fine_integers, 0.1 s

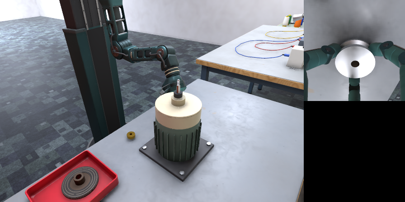R 434 -54 747, 0 0 -100, -88 48 0, 47, tips 0 -31 152, 28 16 152, -28 16 152. Base. Camera 774 -670 1224, -51 68 -53, 82 57 -5
43425,-5361,74703,16008,-27017,22,4682,0,-3074,15241,2793,1613,15216,-2783,1607,15220,0,0,0

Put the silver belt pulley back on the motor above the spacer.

43559,-5512,78496,16010,-27015,27,3209,0,-1713,14772,1188,667,14575,-1096,672,14580,-11,0,1
